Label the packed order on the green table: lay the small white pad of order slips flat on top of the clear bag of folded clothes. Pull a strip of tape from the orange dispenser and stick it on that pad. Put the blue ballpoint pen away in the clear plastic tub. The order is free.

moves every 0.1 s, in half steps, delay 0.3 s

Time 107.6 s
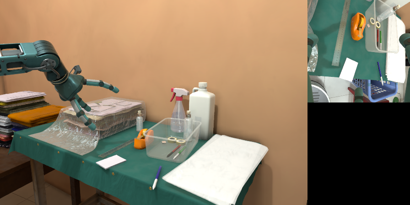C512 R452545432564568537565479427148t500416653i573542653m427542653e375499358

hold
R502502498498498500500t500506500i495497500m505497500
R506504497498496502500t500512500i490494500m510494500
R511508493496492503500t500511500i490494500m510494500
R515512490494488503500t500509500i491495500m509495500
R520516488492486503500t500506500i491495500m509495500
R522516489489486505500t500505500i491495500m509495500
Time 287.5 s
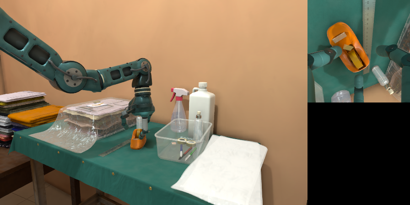C512 R484573460482591538463458583069t500458652i537522653m463521653e437517410

R500498498
R502494496t500494501
R502490496t500495500
R504486499
Rt500501500
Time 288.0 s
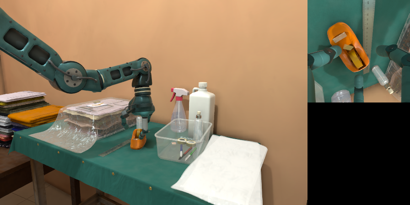C512 R484573460482591538463458583070t500456653i537522653m463521653e437517409

Rt500504500
hold
hold
R497486492501500494500
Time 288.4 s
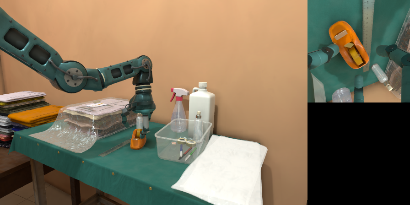C512 R484571459482591538463458583072t500453653i537522653m463521653e438517409

R494476481502502488500
R488486470503504480500
R483504461502506472500
R481518459498508467500
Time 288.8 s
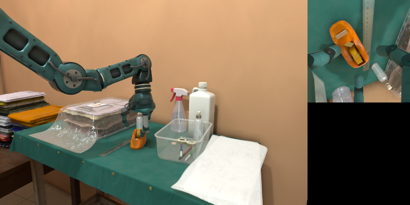C512 R484569458485591539462458583070t500456653i537522653m463521653e437517409

R483524459494508467500
R485530464490506470500
R486534466485506474500
R493536479490504485500
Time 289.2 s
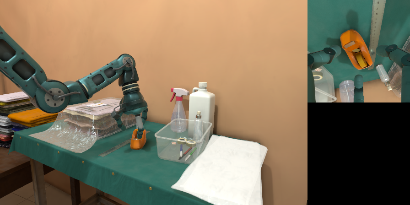C512 R482570451505592539458466584070t500456653i537522653m463521653e426529402

R497536490
R501530496
R500522500
R500514500
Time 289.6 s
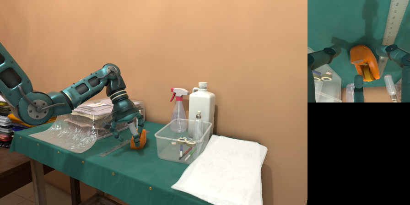C512 R480577445520593532457479588070t500456653i537522653m463521653e416536397

R498510500
hold
R500502500
hold
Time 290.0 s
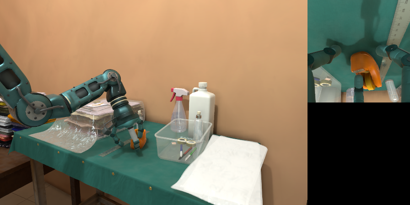C512 R480581445520593532457479588070t500456653i537522653m463521653e416537396

hold
R500500500
R498502498
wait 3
R500502502
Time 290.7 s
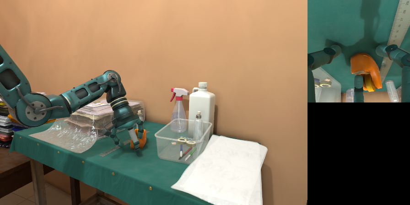C512 R480582444519593532457479588070t500456653i537522653m463521653e415537395

hold
R502502502
hold
hold
hold
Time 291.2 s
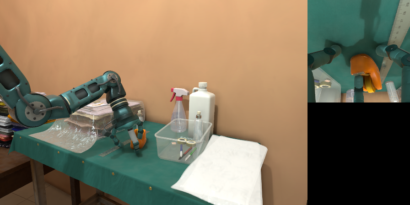C512 R480582444519593532457479588070t500456653i537522653m463522653e415537395

R498502498
hold
hold
hold
R500502500
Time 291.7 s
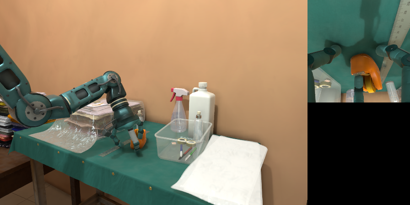C512 R480582444520593532457479588070t500456653i537522653m463522652e415537395

hold
R498502498
R498504498
R498504498
Rm502499500
hold
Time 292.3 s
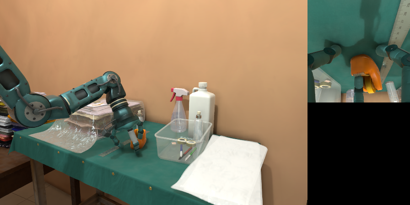C512 R480582444520593532457479588071t500456653i537522653m462522653e415537395

R500502500498500500500m503498500
Rm504498500
hold
Rm504497500
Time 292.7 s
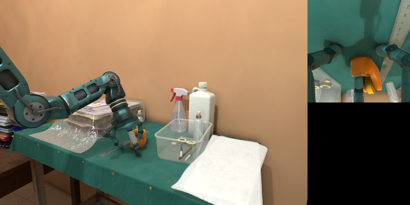C512 R479583444520593532457479588072t500456653i537522653m460523653e415538395

hold
R502502496
R505502495m505497499
R505502493
R505502493m505497499
R505502493
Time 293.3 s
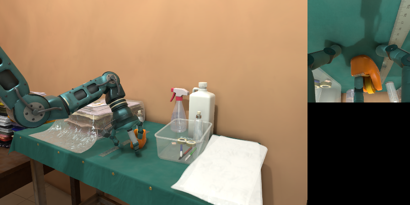C512 R479582444520593532457479588071t500456653i537522653m461523653e415538395

R503502492m505497500
hold
hold
hold
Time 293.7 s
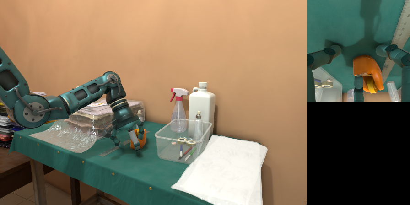C512 R480582443520593532457479588071t500456653i537522653m462522652e415538394

R502484498t500505500i496498500m502499500
R504464501t500506500i495497500m501499500
R513446510t500506500m499500500
R524446517t500506500i495497500
R537458527t500503499i497498499m503498499
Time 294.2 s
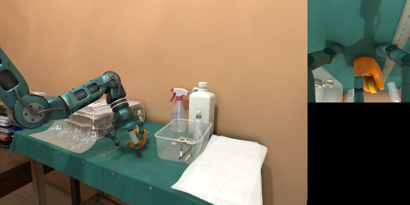C512 R480581442520593532457479588069t500457653i537521653m463521653e415538394

R542480532t500506498i492495497m510494498
R539502529t500502500i498499500m504498500
R529516522m503498501
R515520512500500500500t500501500i499499500m501499500
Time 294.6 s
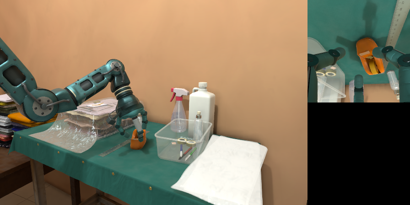C512 R485571445520593532457479588059t500465653i531518653m463521653e420534399

R505520505t500507498i492495498m509495498
R500516500t500499500i501500500m502499500
R500512500t500497501
hold
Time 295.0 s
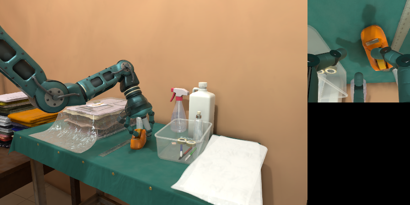C512 R491573450519593531457480588051t500467652i528516652m469518652e425529403

hold
R500500500
hold
Ri501501501
